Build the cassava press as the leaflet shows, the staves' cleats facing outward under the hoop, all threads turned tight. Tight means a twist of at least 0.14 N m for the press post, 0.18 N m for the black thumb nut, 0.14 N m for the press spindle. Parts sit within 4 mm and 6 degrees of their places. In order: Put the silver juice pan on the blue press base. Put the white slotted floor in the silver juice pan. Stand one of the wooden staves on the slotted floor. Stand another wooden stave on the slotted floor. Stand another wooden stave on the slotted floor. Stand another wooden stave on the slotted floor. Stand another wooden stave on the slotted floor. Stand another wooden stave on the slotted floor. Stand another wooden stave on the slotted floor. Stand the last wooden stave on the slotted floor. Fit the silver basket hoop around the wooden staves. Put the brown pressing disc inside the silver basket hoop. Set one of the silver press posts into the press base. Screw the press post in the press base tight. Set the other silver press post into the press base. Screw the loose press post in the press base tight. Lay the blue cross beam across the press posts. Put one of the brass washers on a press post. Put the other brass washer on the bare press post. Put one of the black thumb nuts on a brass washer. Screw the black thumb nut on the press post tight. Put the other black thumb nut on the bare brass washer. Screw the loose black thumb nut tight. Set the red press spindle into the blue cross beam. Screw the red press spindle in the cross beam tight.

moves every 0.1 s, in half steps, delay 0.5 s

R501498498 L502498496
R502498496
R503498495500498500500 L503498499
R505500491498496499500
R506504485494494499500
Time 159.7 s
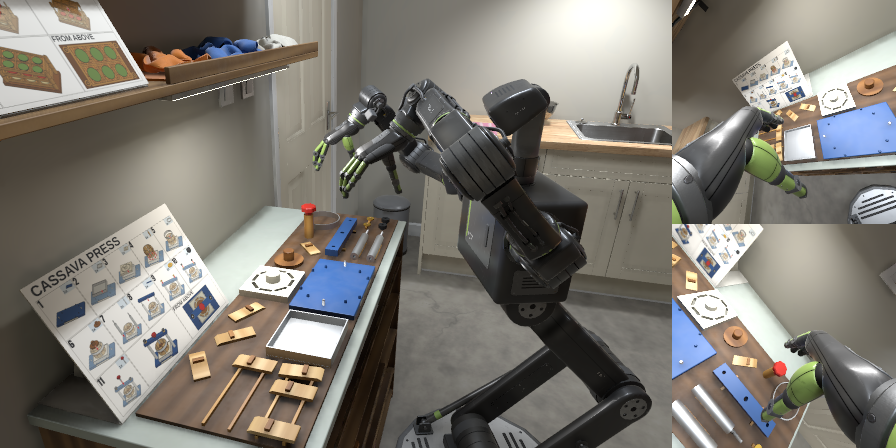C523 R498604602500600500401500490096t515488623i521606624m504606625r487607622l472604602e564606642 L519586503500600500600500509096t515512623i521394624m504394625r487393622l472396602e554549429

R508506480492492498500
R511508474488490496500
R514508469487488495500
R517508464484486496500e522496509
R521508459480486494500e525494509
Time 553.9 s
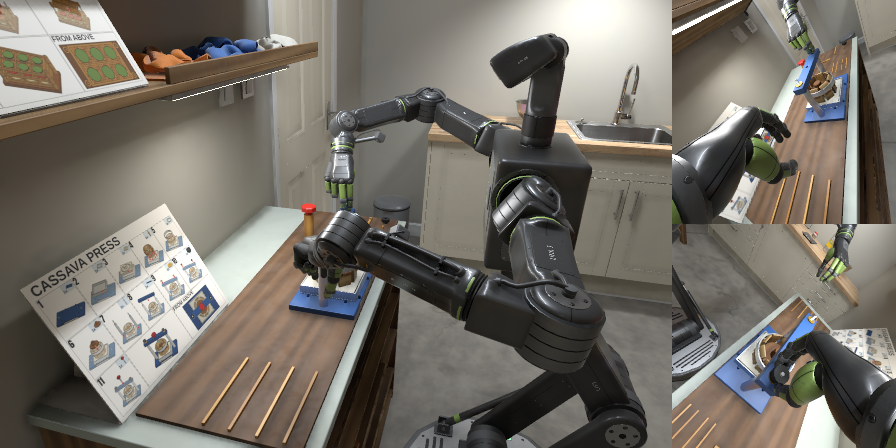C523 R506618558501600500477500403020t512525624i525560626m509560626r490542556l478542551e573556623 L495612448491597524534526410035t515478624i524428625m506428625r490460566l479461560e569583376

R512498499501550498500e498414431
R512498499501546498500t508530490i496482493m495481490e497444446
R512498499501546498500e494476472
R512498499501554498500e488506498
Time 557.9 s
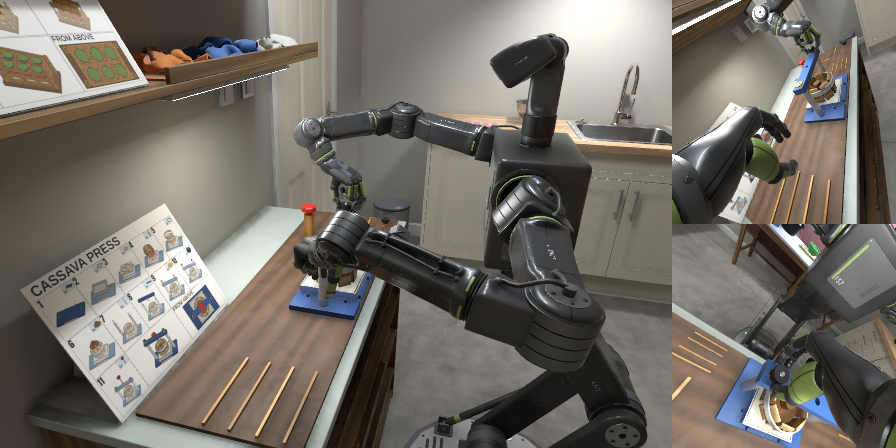C523 R507618558501600499598499481030t516523625i524567626m506568625r490540566l479540559e545565596 L494612448491597524534526410035t515478624i524428625m506428625r490460566l479461560e569583376

Rt501505499i499496499m500499500
Rt502518496i498491497m500495497r500500498l500500499
Rt503527493i498486495m499491495r500500497l500500497
Rt502525493m499490495
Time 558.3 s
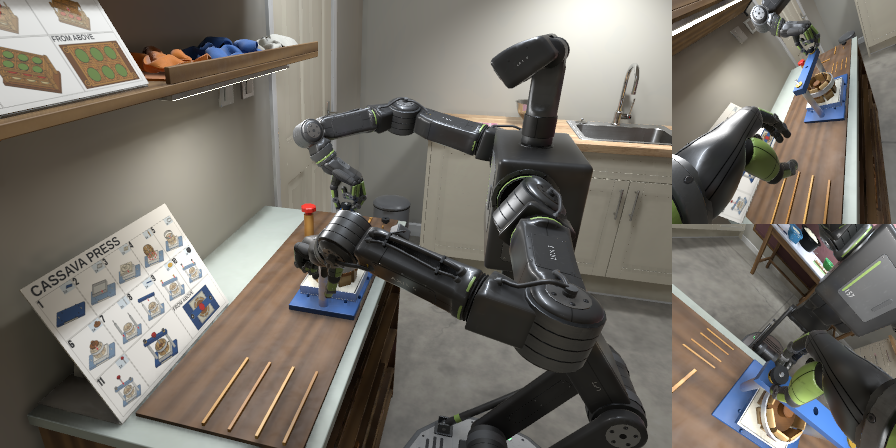C523 R507618558501600499599499489026t514521625i524561626m506562625r490540566l479540559e545564595 L495612448491597524534526410035t515478624i524428625m506428625r490460566l479461560e569583376

Ri497485495r500500497
Ri497486495m500490495r500500497l501501498
Rt503524493l501501498
R502498501500506500500r500500497l501501498
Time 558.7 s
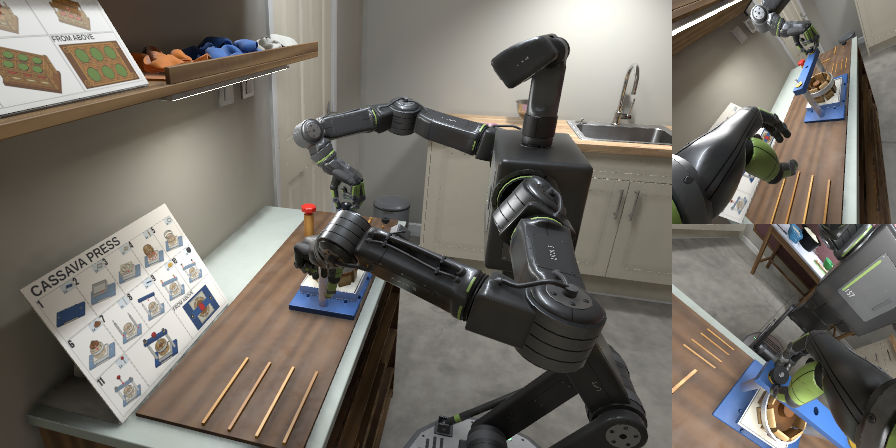C523 R507618558501600500599499489023t514522624i524560626m506560625r490540566l479540559e545563594 L495612448491597524534526410035t515478624i524428625m506428625r490460566l479461560e569583376

R502498501500528500500l500500498
R501498503500556500500t504523494r500501497l500500498e516504529
R501498503498582499500e528498546
R501498503497598501500t505524493i496486495m499489495r500501498l500501498
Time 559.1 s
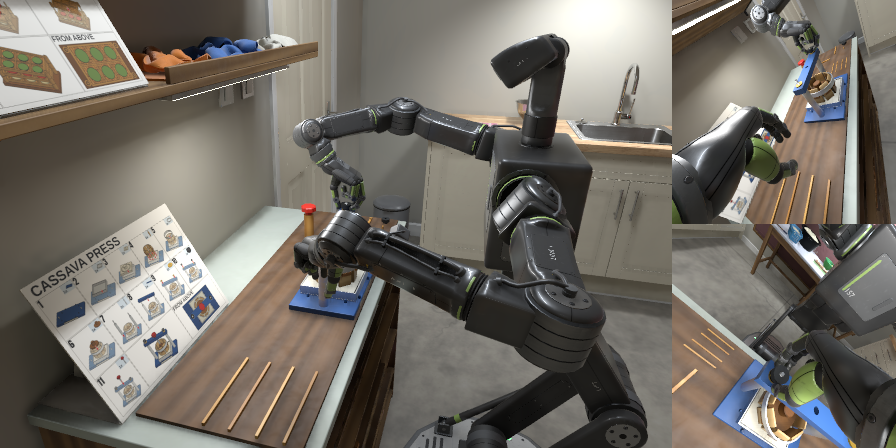C523 R507618558501600500599499489021t514524624i525560626m506560625r490540561l479540556e545563594 L495612448491597524534526410035t515478624i524428625m506428625r490460566l479461560e569583376

R501498503499606502500t505528491i496484494m498487494r500501498e553492571
R503498504500608500500t506531490i496482493m498486493
R503498504498608499500t506532489m499485493r500501499e571488571
R502498505497602501500t507532489r499502499l500500499
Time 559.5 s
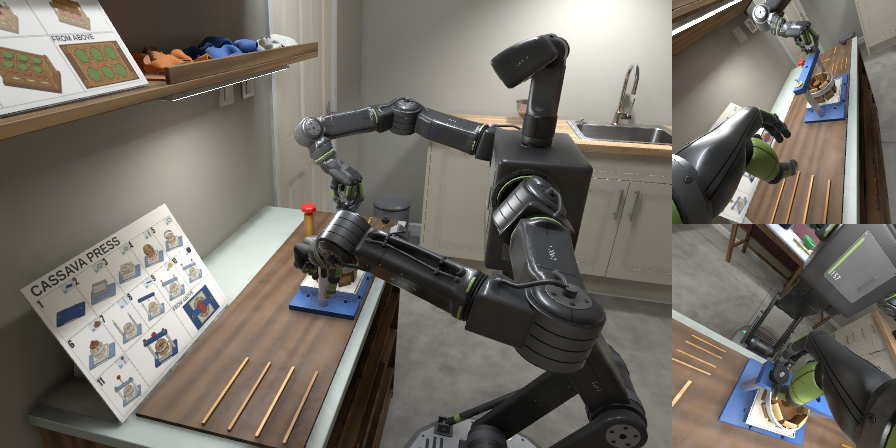C523 R507618558501600500592499461021t513524624i525559626m507560625r490540558l479541553e546564597 L495612448491597524534526410035t515478624i524428625m506428625r490460566l479461560e569583376

R502498505497580501500e560482545
R504498505497564501500m498484492
R504498505500556500500
R504498505500554500500e535472514
